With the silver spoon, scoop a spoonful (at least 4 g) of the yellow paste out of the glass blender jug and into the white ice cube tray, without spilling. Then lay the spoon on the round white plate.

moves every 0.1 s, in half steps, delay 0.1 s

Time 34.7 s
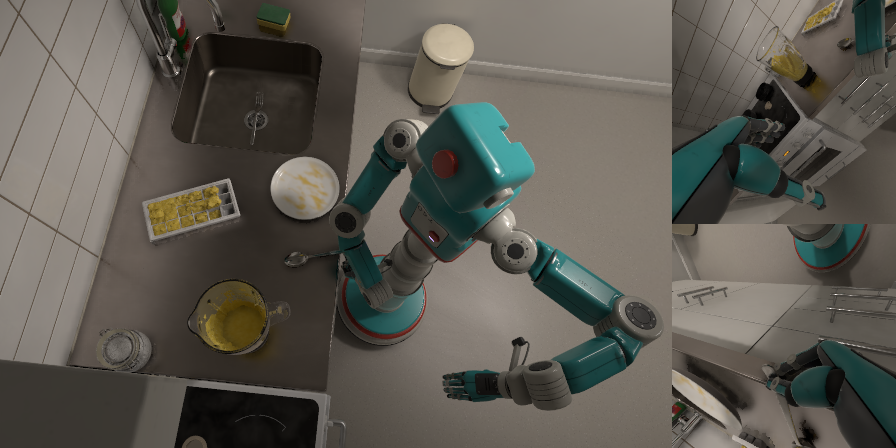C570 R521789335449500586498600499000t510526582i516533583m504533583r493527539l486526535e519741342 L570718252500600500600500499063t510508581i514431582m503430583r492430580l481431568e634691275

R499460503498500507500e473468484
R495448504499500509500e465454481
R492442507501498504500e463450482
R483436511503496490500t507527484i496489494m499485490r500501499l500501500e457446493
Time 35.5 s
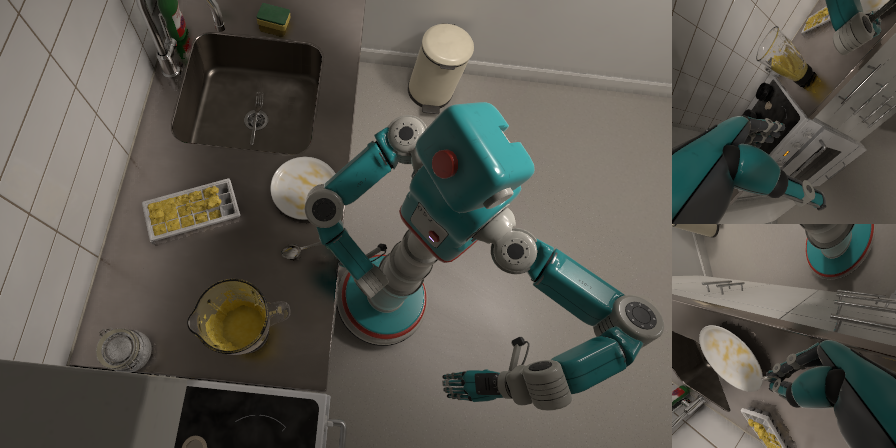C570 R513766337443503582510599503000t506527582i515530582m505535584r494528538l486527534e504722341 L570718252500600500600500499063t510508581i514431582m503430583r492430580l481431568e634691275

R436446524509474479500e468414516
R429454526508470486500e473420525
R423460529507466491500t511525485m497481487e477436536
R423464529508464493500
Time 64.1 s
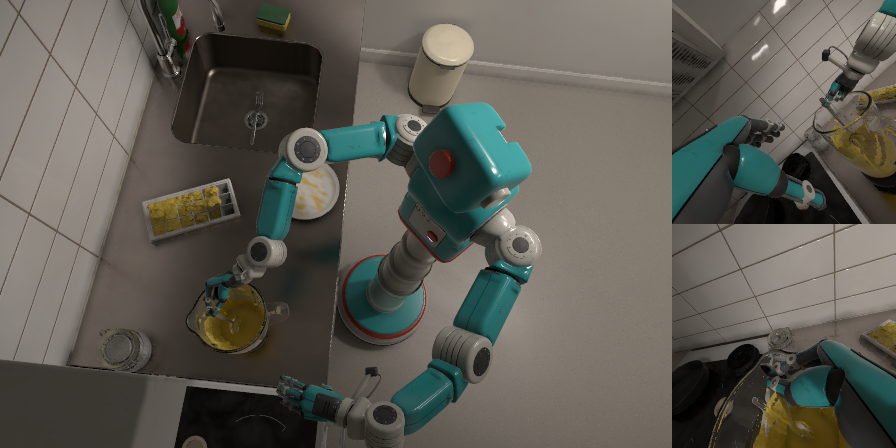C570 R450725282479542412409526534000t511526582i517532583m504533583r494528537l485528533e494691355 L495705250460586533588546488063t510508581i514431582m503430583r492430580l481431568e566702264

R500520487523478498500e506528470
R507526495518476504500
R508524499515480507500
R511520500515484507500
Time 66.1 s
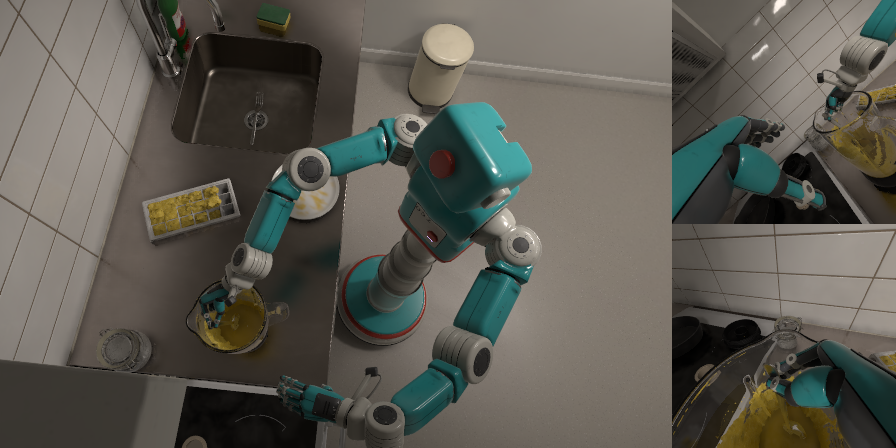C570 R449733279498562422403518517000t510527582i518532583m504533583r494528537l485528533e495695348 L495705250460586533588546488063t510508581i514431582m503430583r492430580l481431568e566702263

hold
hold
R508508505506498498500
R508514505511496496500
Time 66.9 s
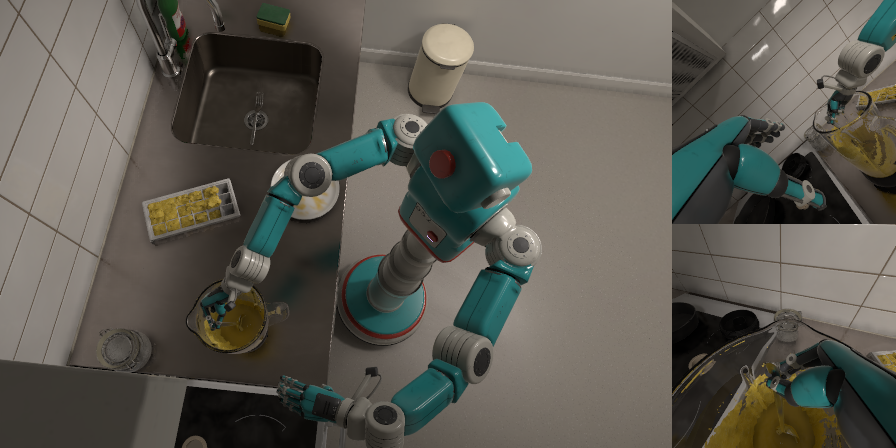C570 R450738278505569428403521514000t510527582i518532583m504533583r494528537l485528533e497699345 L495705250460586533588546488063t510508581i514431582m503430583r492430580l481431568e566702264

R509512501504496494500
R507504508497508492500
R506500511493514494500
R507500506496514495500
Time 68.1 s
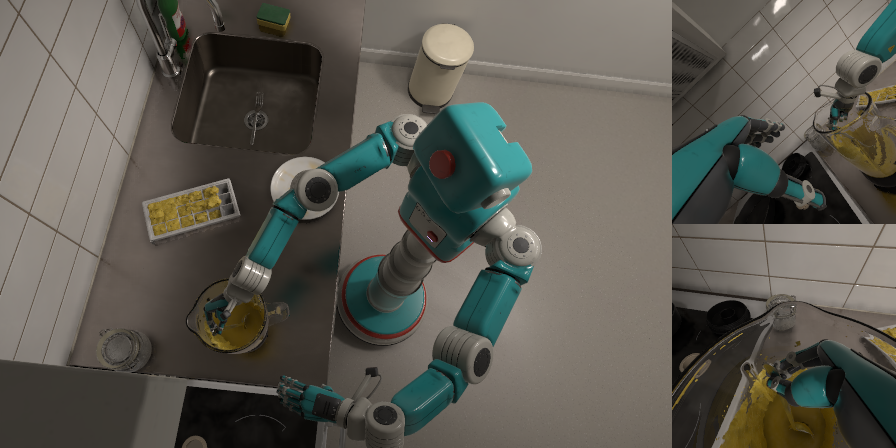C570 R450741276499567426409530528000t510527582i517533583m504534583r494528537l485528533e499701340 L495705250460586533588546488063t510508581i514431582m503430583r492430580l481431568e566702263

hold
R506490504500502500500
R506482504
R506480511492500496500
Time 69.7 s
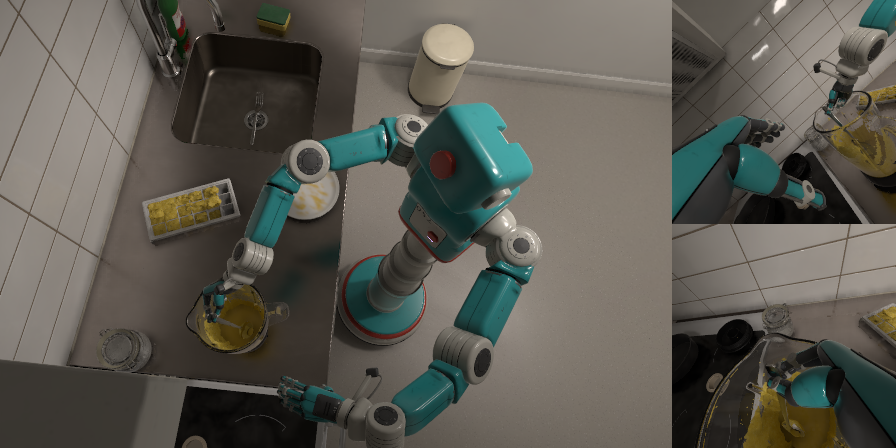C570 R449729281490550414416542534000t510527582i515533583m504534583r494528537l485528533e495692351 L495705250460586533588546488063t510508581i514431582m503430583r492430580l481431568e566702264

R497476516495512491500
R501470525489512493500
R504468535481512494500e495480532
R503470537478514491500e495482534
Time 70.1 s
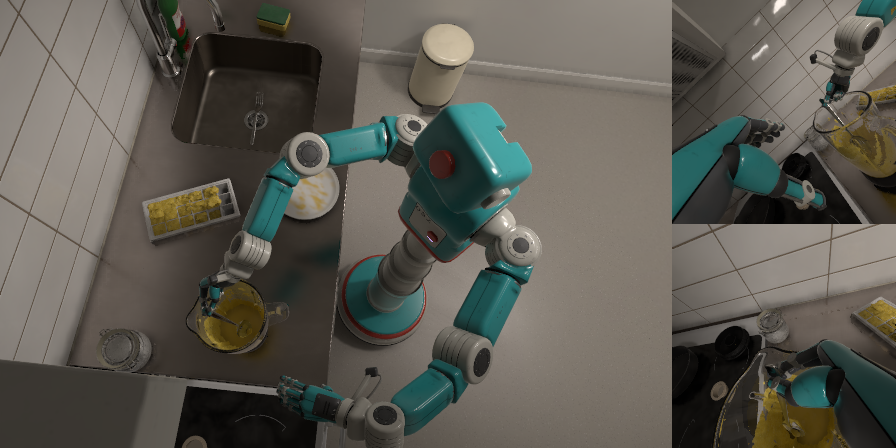C570 R448723285485545412422549538000t510527582i515533583m504534583r494528537l485528533e494688356 L495705250460586533588546488063t510508581i514431582m503430583r492430580l481431568e566702263

R499474537478516487500
R490480531482516481500
R482486526485514476500
R480490522484512474500
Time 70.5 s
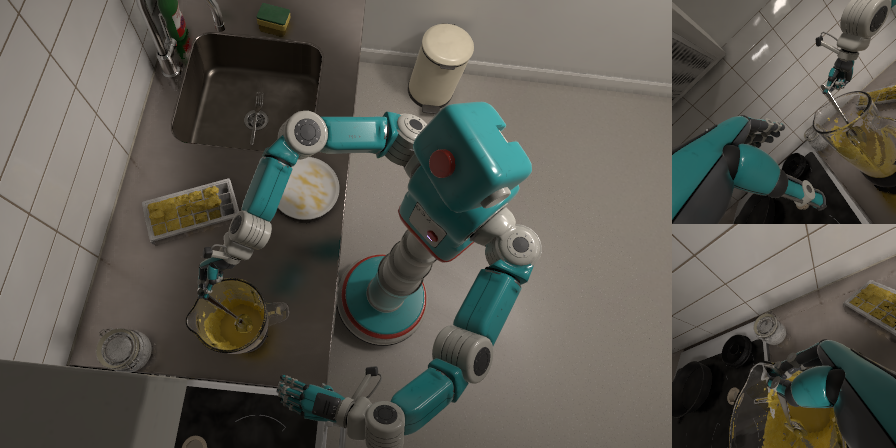C570 R445718292479533408433563538000t509527582i515533583m504534583r494528537l485528533e493687362 L495705250460586533588546488063t510508581i514431582m503430583r492430580l481431568e566702264

R483492523483512472500
R486492525483512472500
R488486526484512474500
R491480527485512476500
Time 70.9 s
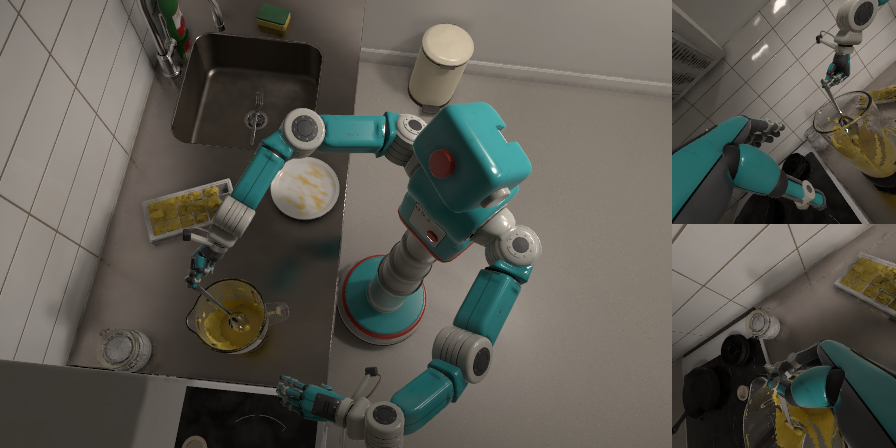C570 R441716295477527407449578535000t509527582i515533583m504534583r494528537l485528533e492689364 L495705250460586533588546488063t510508581i514431582m503430583r492430580l481431568e566702264

R492474524483512478500
R495470521485510482500
R500466517489508487500
R502462516492508490500
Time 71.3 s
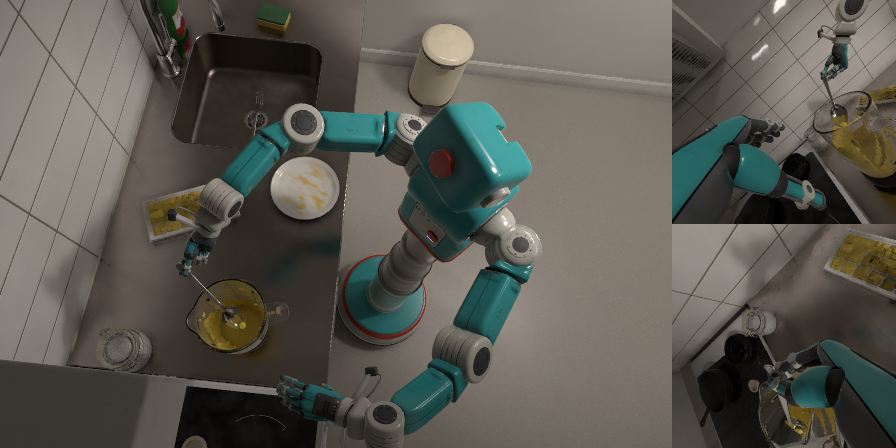C570 R438711300473520406465589529000t509527582i515533583m504534583r494528537l485528533e492689366 L495705250460586533588546488063t510508581i514431582m503430583r492430580l481431568e566702264

R503462514495508491500
R503476509496506495500
R506492504
hold
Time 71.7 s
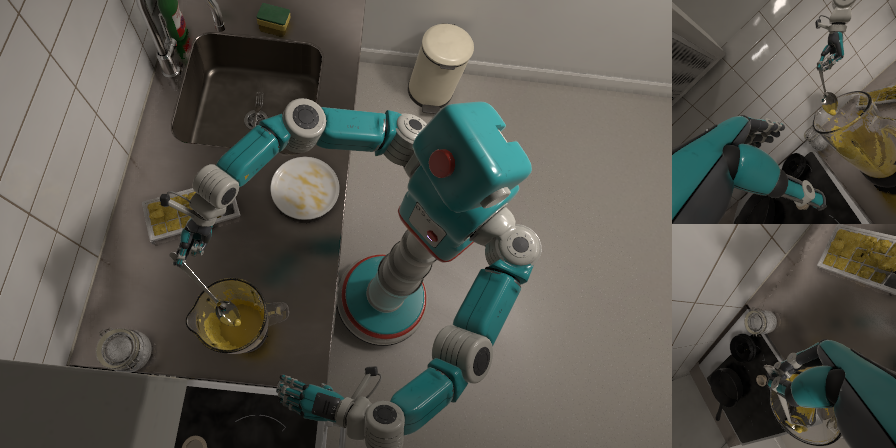C570 R437704303469518407472592527000t509527582i515533583m504534583r494528537l485528533e493687367 L495705250460586533588546488063t510508581i514431582m503430583r492430580l481431568e566702264

hold
hold
Rt505525485i497489495m498483488
R506498500
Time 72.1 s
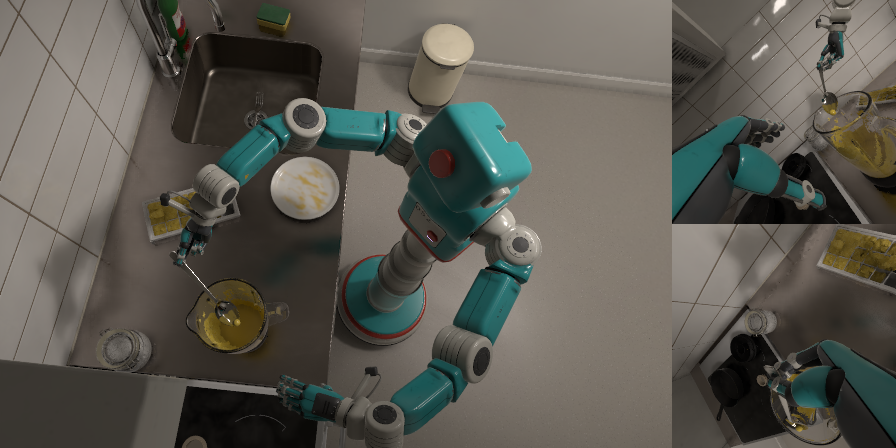C570 R437704303469518407472592527000t509527582i515533583m504534583r494528537l485528533e493687367 L495705250460586533588546488063t510508581i514431582m503430583r492430580l481431568e566702264

R506498498
hold
hold
hold
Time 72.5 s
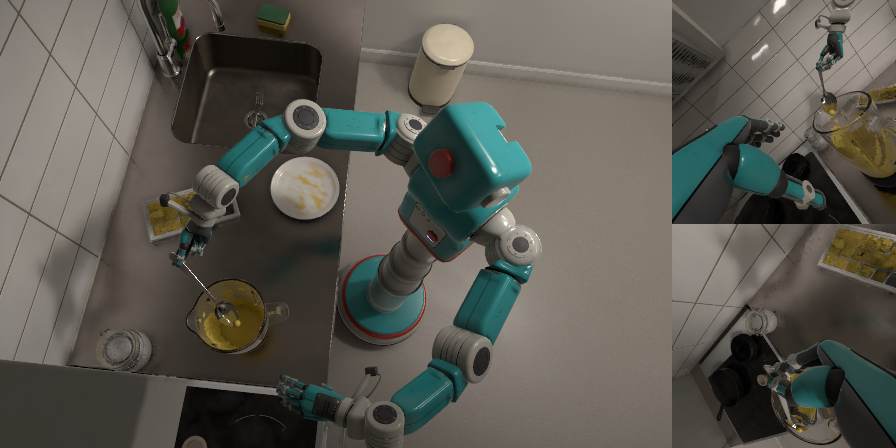C570 R437704302469518407472592527000t510527582i516533583m504534583r494528537l485528533e493687366 L495705250460586533588546488063t510508581i514431582m503430583r492430580l481431568e566702264

hold
hold
hold
hold
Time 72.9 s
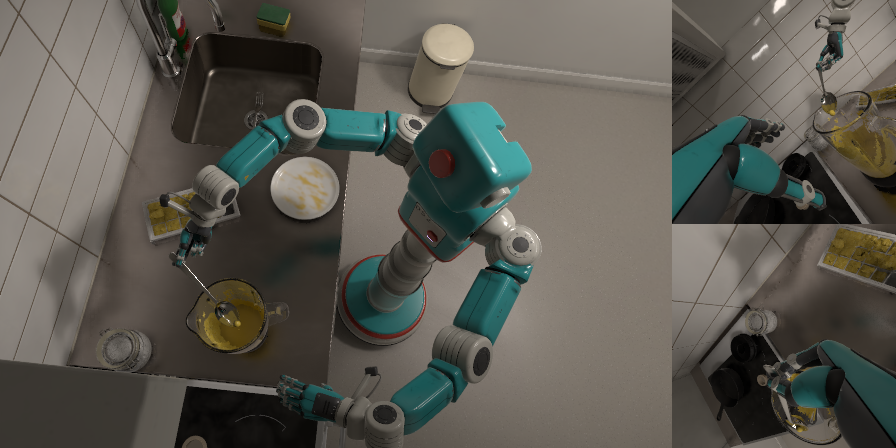C570 R437704302469518407472592527000t510527582i516533583m504534583r494528537l485528533e493687366 L495705250460586533588546488063t510508581i514431582m503430583r492430580l481431568e566702264

hold
hold
hold
hold
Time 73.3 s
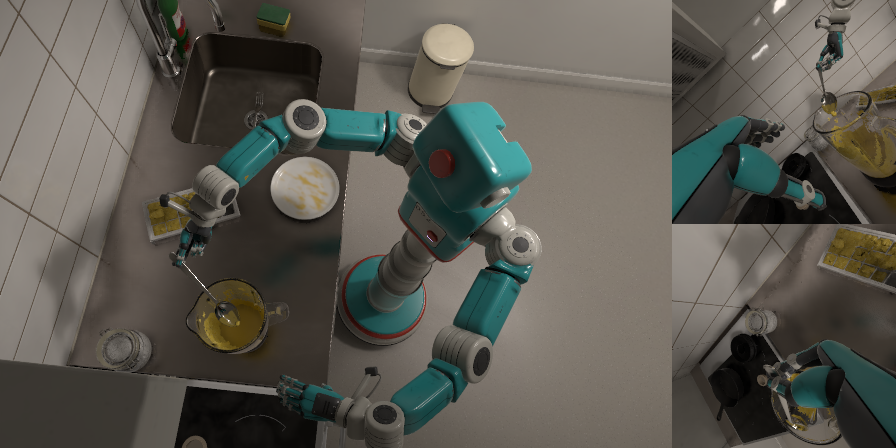C570 R437704302469518407472592527000t510527582i516533583m504534583r494528537l485528533e493687366 L495705250460586533588546488063t510508581i514431582m503430583r492430580l481431568e566702264

hold
hold
hold
hold
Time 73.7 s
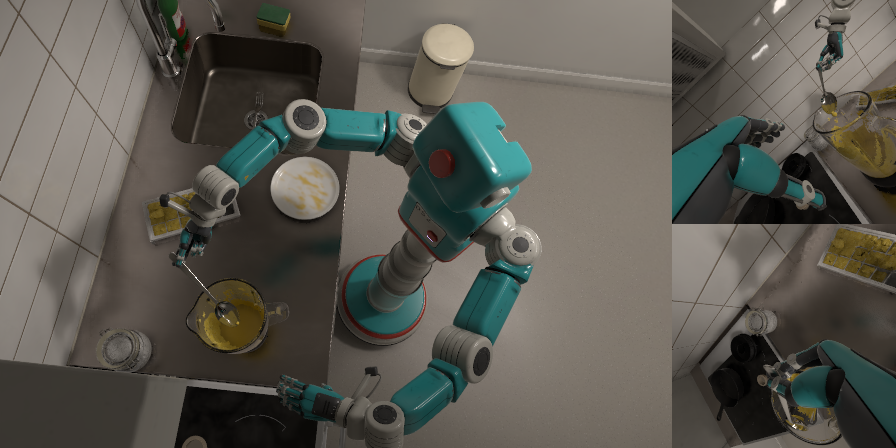C570 R437704302469518407472592527000t510527582i516533583m504534583r494528537l485528533e493687366 L495705250460586533588546488063t510508581i514431582m503430583r492430580l481431568e566702264

hold
hold
hold
hold
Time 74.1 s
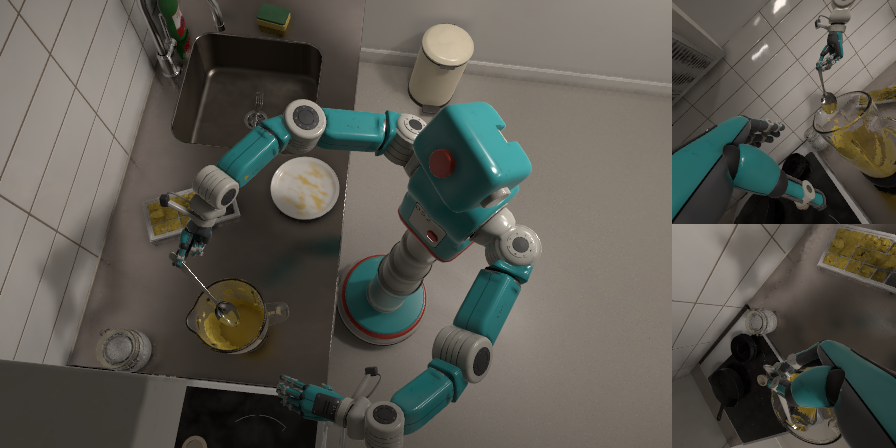C570 R437704302469518407472592527000t510527582i516533583m504534583r494528537l485528533e493687366 L495705250460586533588546488063t510508581i514431582m503430583r492430580l481431568e566702264

hold
hold
hold
hold
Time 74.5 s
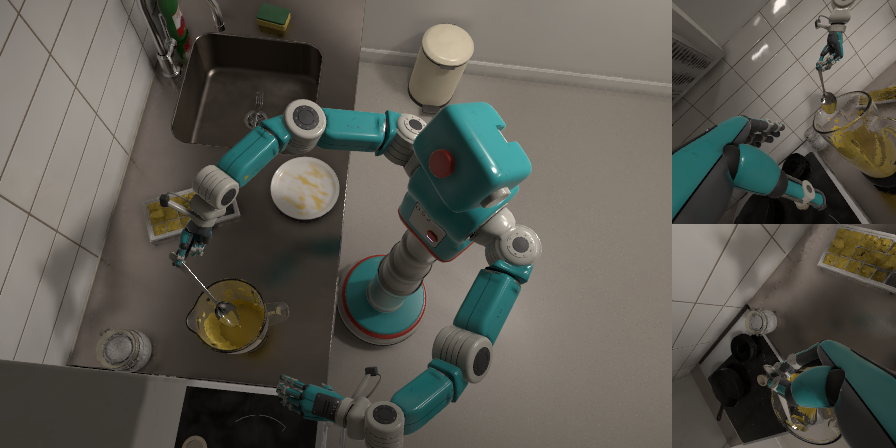C570 R437704302469518407472592527000t510527582i516533583m504534583r494528537l485528533e493687366 L495705250460586533588546488063t510508581i514431582m503430583r492430580l481431568e566702264

hold
hold
R511502494508494510500
R516506486518490519500
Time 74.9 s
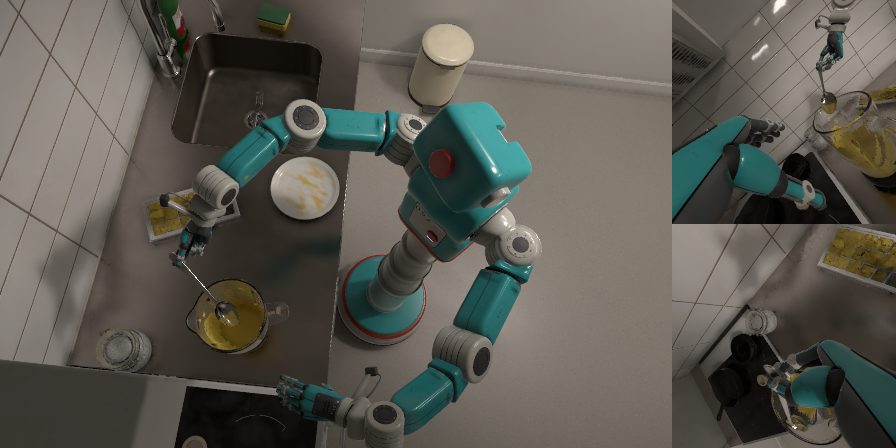C570 R437704302469518407471592527000t510527582i516533583m504534583r494528537l485528533e493687366 L495705250460586533588546488063t510508581i514431582m503430583r492430580l481431568e566702264

R519506482522488524500
R519504482522488526500
R522506479522488526500
R525510480520488525500
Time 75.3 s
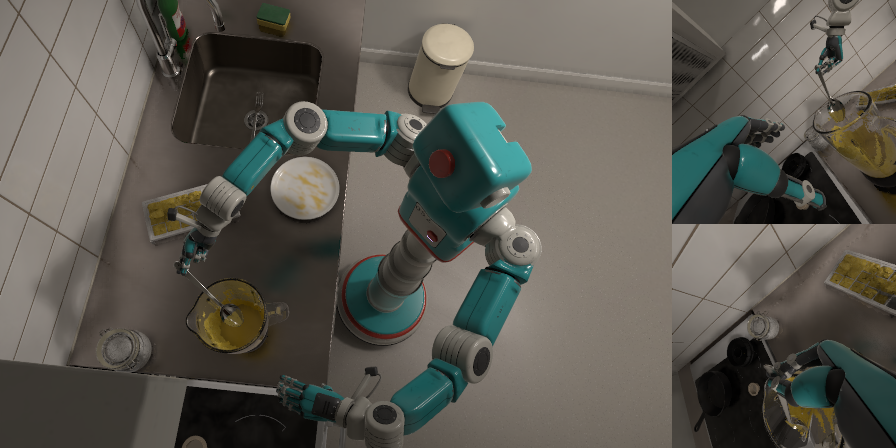C570 R439706298473527407455582537000t510527582i516533583m504534583r494528537l485528533e493685364 L495705250460586533588546488063t510508581i514431582m503430583r492430580l481431568e566702264

R527514479518488525500
R527518479519488527500
R527524479517488528500
R527528479517486528500
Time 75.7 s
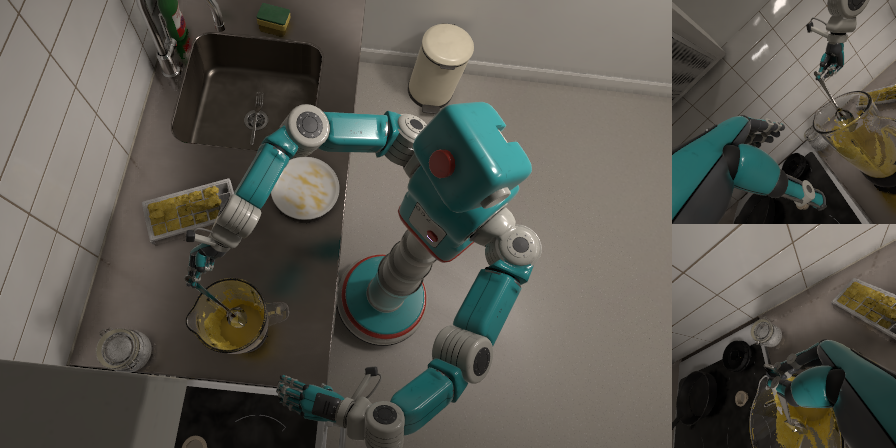C570 R444709293475535410437565543000t510527582i516533583m504534583r494528537l485528533e494684362 L495705250460586533588546488063t510508581i514431582m503430583r492430580l481431568e566702264

R527534481517486528500t506525485
R525538482516486526500
R514544475520486518500
R502550470525486510500
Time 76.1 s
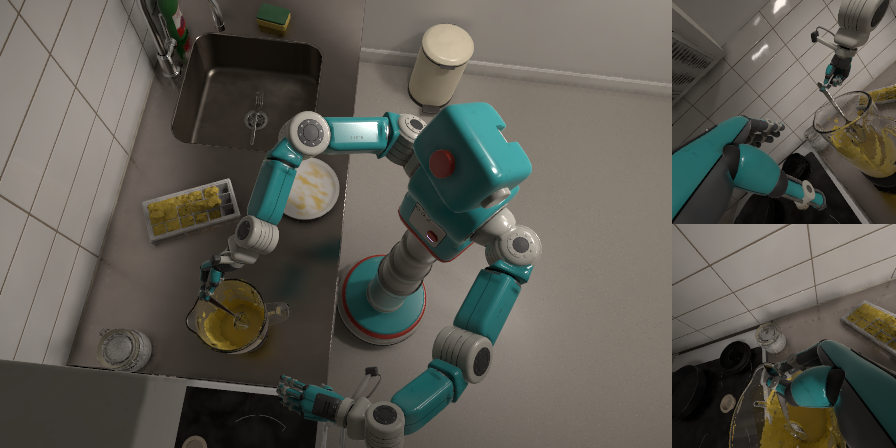C570 R449718288477543413420543542000t511527582i516533583m504533582r494528537l485528533e494686357 L495705250460586533588546488063t510508581i514431582m503430583r492430580l481431568e566702264

R498550471525486510500t503526485i495487494m498486490
R501546478519488512500
R506542487514488514500
R509538495510488515500e500538483
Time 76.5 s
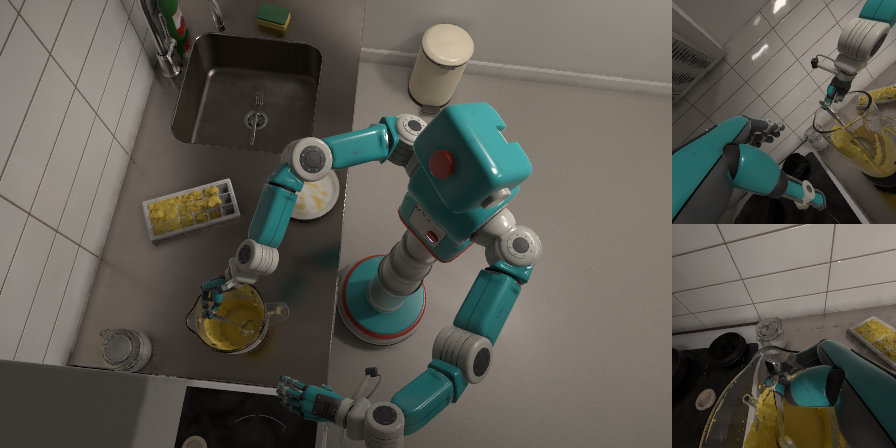C570 R448729281481555419413530540000t512526582i517533583m504532582r494528537l485528533e496691348 L495706250460586533588546488063t510508581i514431582m503430583r492430580l481431568e566702263

R508530497507492508500i495488495m498487491
R506524498504498499500
R508518497501500491500
R508512497498500488500
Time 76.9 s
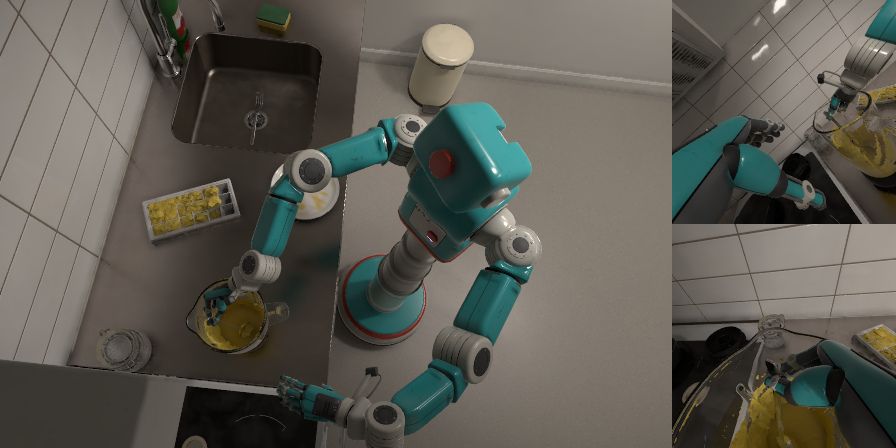C570 R449735280483558420411525537000t512527582i516533583m504532582r494528537l485528533e496696346 L495705250460586533588546488063t510508581i514431582m503430583r492430580l481431568e566702263

R505512496500500487500
R506512493504502488500
R507514491507502489500t502526484
R509512490507500491500
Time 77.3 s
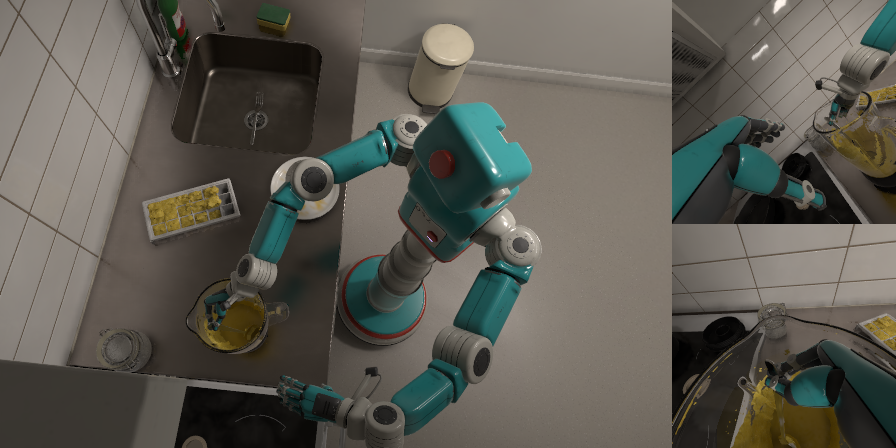C570 R449738277488561421413532538000t512527582i516533583m504532582r494528537l485528533e498700342 L495705250460586533588546488063t510508581i514431582m503430583r492430580l481431568e566702264

R509508497
R508498505499500498500
R506482521490502497500
R504466533481502494500
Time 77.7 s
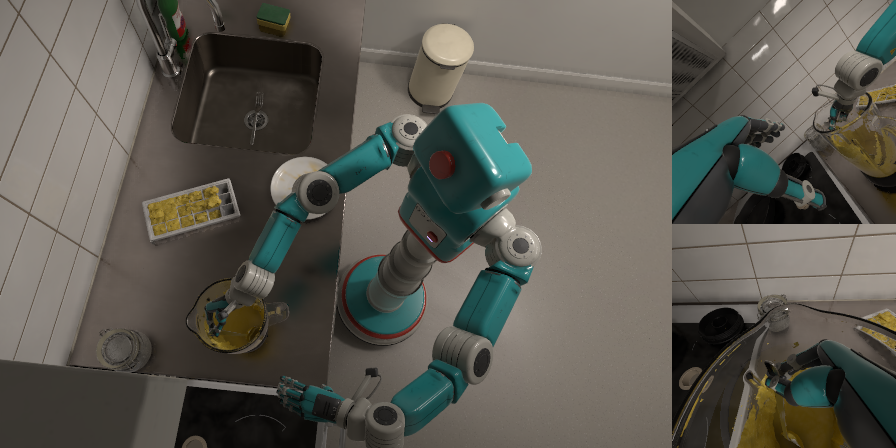C570 R449740276490563423415534539000t511527582i516533583m504532582r494528537l485528533e500701339 L495705250460586533588546488063t510508581i514431582m503430583r492430580l481431568e566702263

R500446534481504490500t501526484m498487491
R498430529484506487500
R493424526485506482500
R487428528484506480500
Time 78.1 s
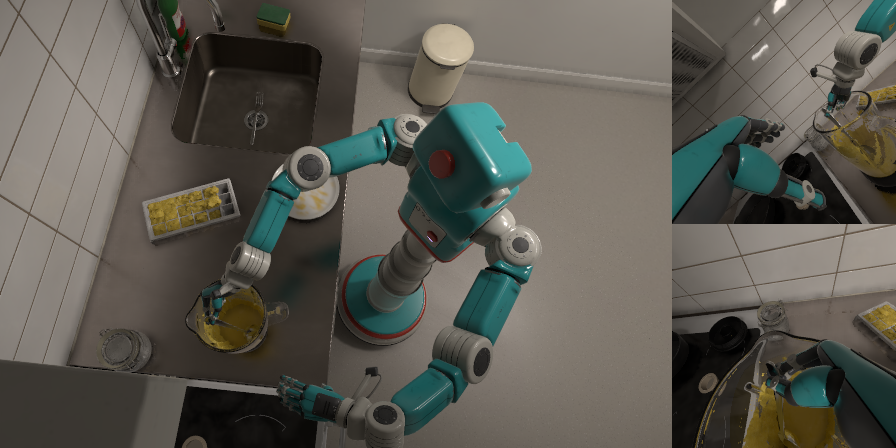C570 R448727281492552415419546536000t511527582i515533583m504532582r494528537l485528533e495693350 L495705250460586533588546488063t510508581i514431582m503430583r492430580l481431568e566702263

R480440531483510477500
R476452534481512471500
R479458536479514472500
R482460537478516474500
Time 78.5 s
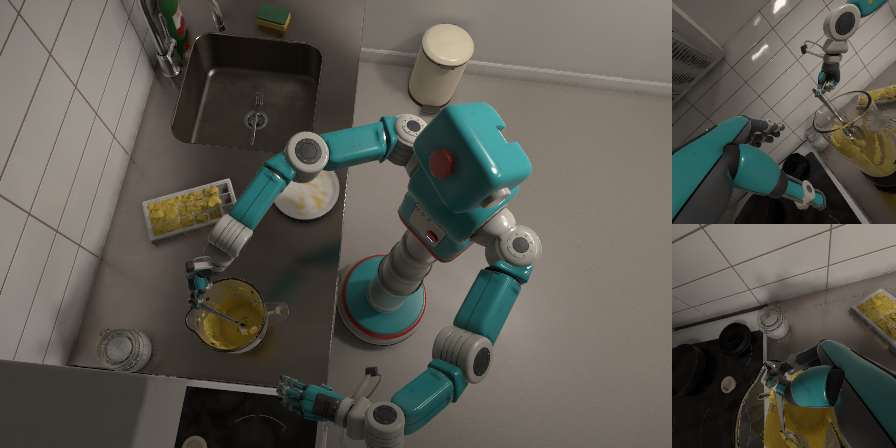C570 R442715287494542409433565535000t511527582i515533583m504532582r494528537l485528533e494691353 L495705250460586533588546488063t510508581i514431582m503430583r492430580l481431568e566702264

R484462538478518474500
R489468540479520473500
R494474541480522475500
R498478541481524477500
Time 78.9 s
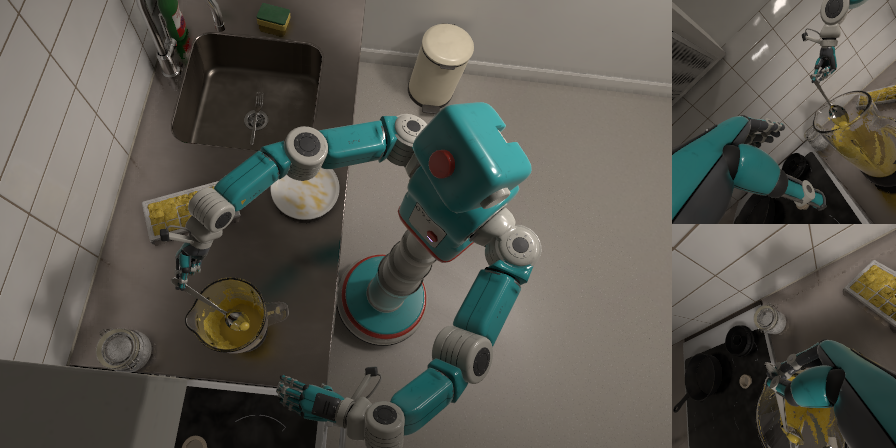C570 R437707295488529405452582531000t510527582i515533583m504533583r494528537l485528533e494690356 L495705250460586533588546488063t510508581i514431582m503430583r492430580l481431568e566702263

R502484535483522478500
R505488530487518483500
R506492517492512490500t502525485i497490495m498485490
hold
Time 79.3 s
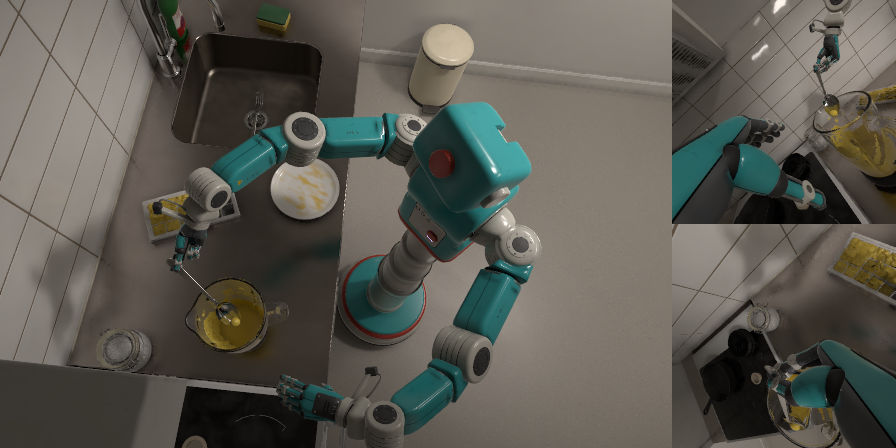C570 R436704301477520405468591527000t509527582i515532583m504534583r494528537l485528533e493689362 L495705250460586533588546488063t510508581i514431582m503430583r492430580l481431568e566702264

Ri497491496
Rt503526485i497494497m498484489
hold
hold
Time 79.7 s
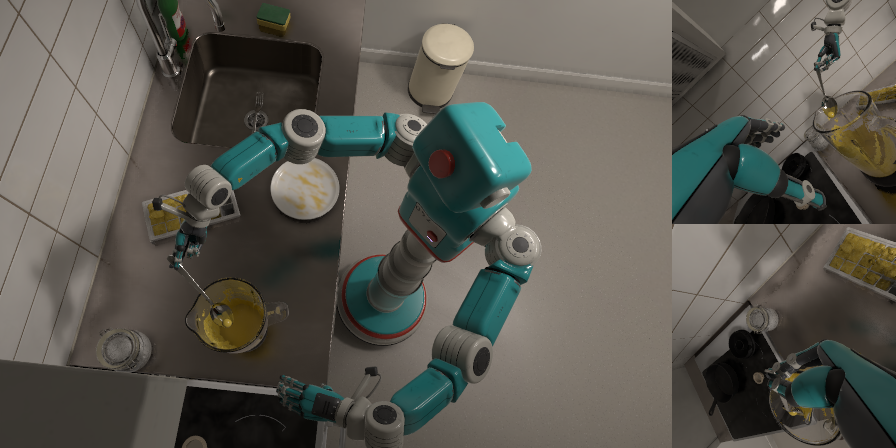C570 R436704301476520405469591527000t508527582i516532583m504535583r494528537l485528533e493689362 L495705250460586533588546488063t510508581i514431582m503430583r492430580l481431568e566702264

Rt504525485i497492496m498483489
hold
Ri498490495
Ri499487494
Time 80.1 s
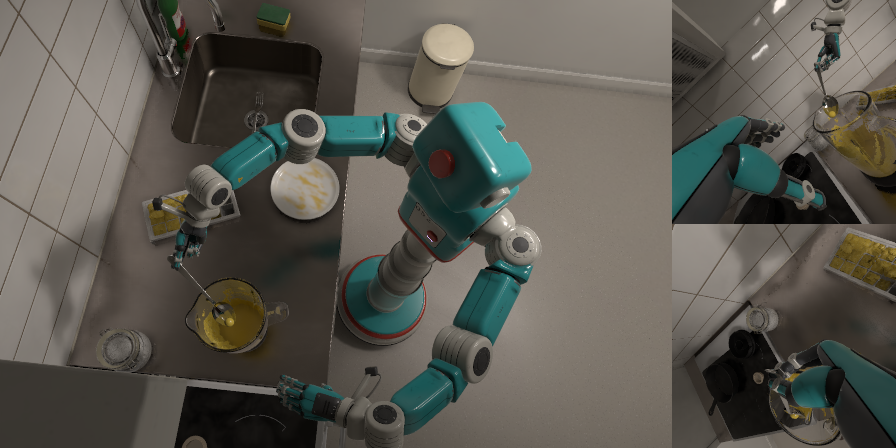C570 R436704301476520405469591527000t507527582i512533583m504535583r494528537l485528533e493689362 L495705250460586533588546488063t510508581i514431582m503430583r492430580l481431568e566702264

hold
Rt506525485i498491496m498482487
Rt507525485i499494497
Rt508525485i499497498
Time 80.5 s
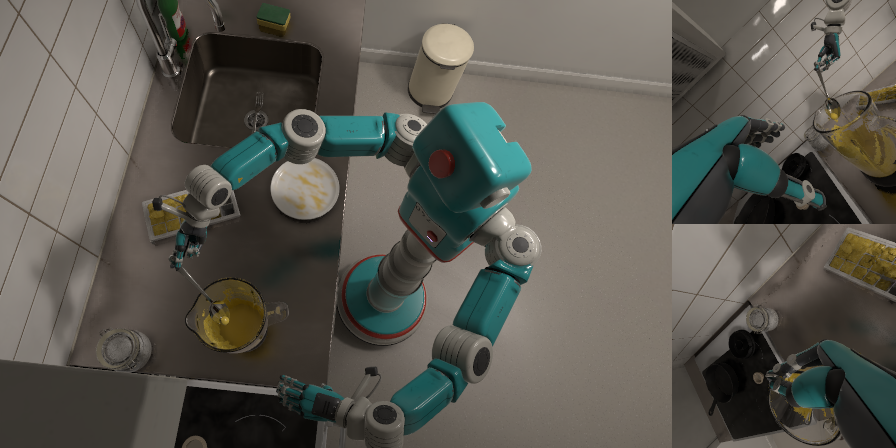C570 R436704301476520405469591527000t506528581i516530582m504535584r494528537l485528533e493689362 L495705250460586533588546488063t510508581i514431582m503430583r492430580l481431568e566702264

Ri499499500m498481486
hold
Rt508524485i497495498
Rt507524486i496492497
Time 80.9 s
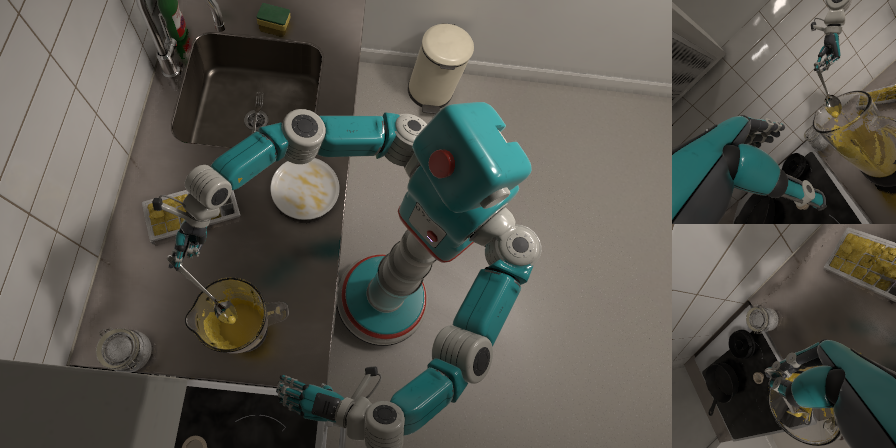C570 R436704301476520405469591527000t509528581i518533583m504535584r494528537l485528533e493689362 L495705250460586533588546488063t510508581i514431582m503430583r492430580l481431568e566702264

hold
hold
hold
hold
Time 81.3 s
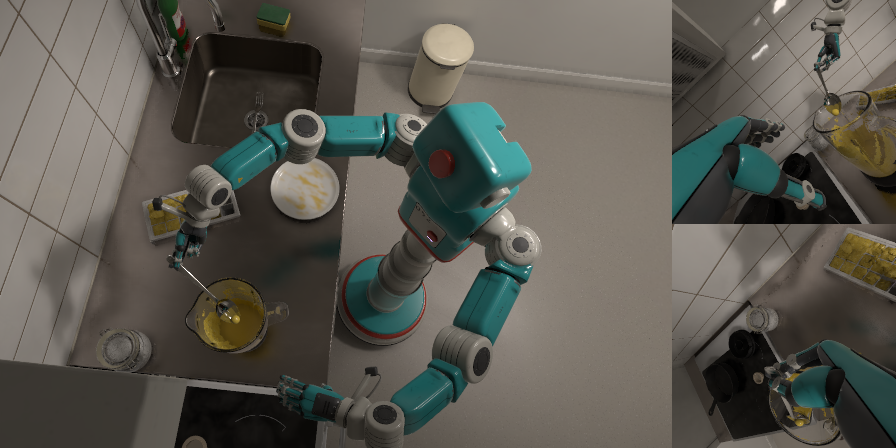C570 R436704301476520405469591527000t509528582i517532582m504535583r494528537l485528533e493689362 L495705250460586533588546488063t510508581i514431582m503430583r492430580l481431568e566702264

Rt508525485
hold
hold
hold
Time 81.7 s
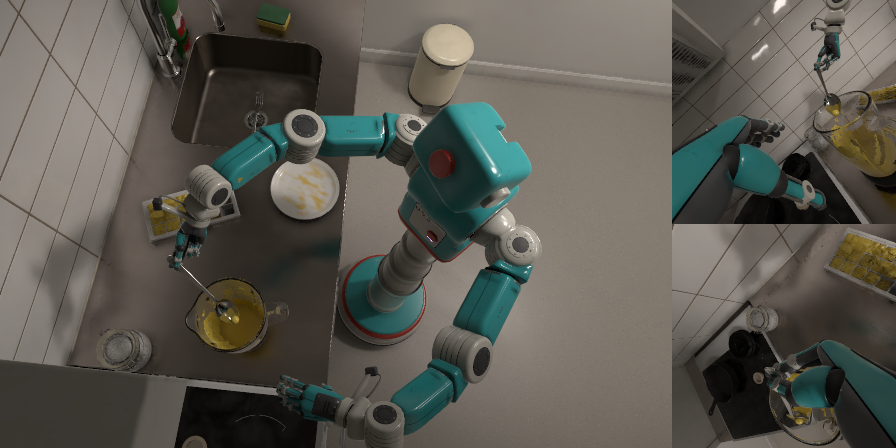C570 R436704301476520405469591527000t509527582i517532582m504535583r494528537l485528533e493689362 L495705250460586533588546488063t510508581i514431582m503430583r492430580l481431568e566702264

hold
hold
hold
hold
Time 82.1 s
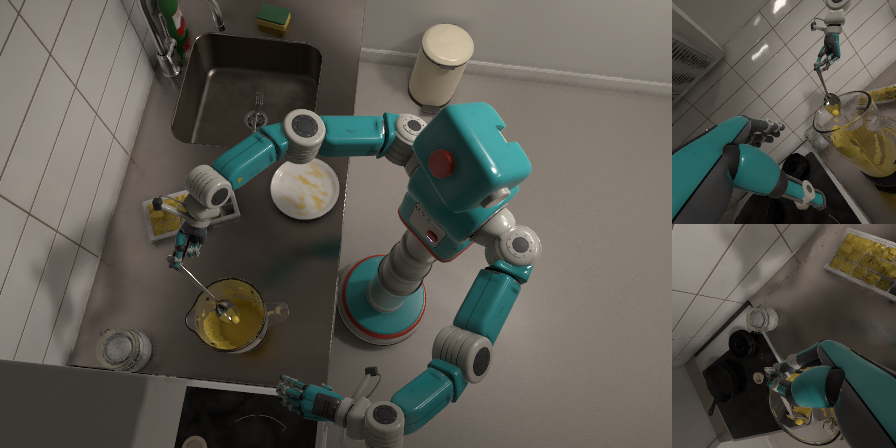C570 R436704301476520405469591527000t509527582i517532582m504535583r494528537l485528533e493689362 L495705250460586533588546488063t510508581i514431582m503430583r492430580l481431568e566702264

hold
hold
Rt509525485
hold
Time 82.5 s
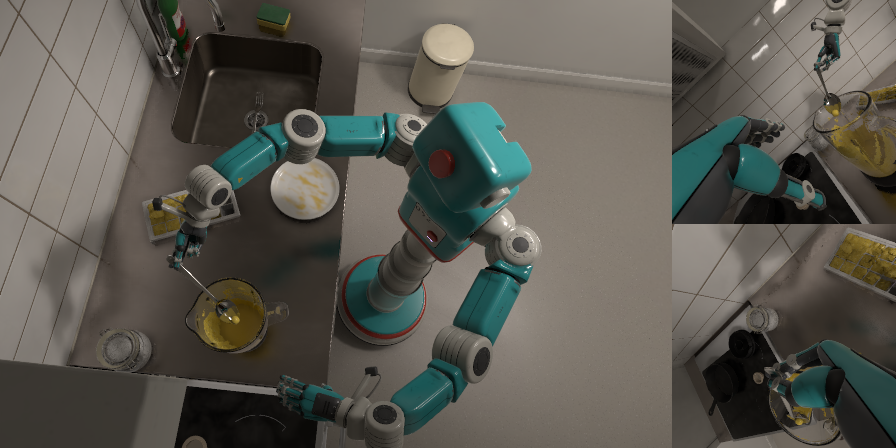C570 R436704301476520405469591527000t509527582i517532582m504535583r494528537l485528533e493689362 L495705250460586533588546488063t510508581i514431582m503430583r492430580l481431568e566702264

R510490511500502500500
R517476522499506498500i496492496
R520468531499510498500
R520464535499514496500
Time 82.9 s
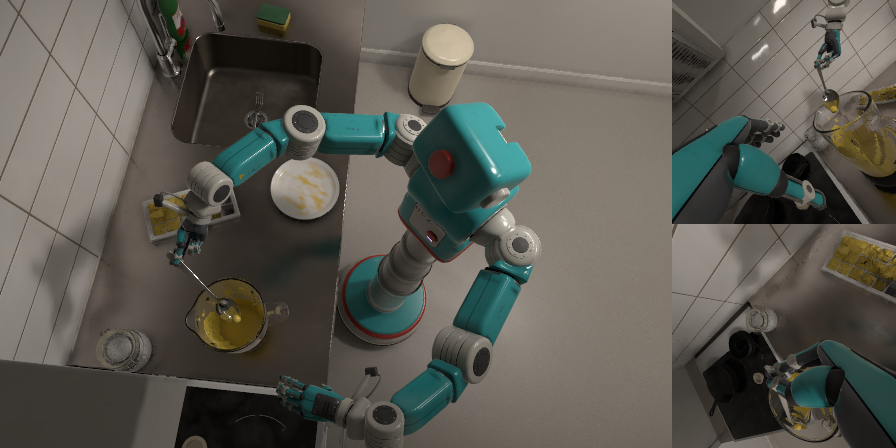C570 R437701304473520406470591528000t510527582i518532582m504534583r494528537l485528533e493686367 L495705250460586533588546488063t510508581i514431582m503430583r492430580l481431568e566702263

R515468541499514496500
R509476546497512499500t508526484m498483488
R504488558500514500500
R502496570500516500500
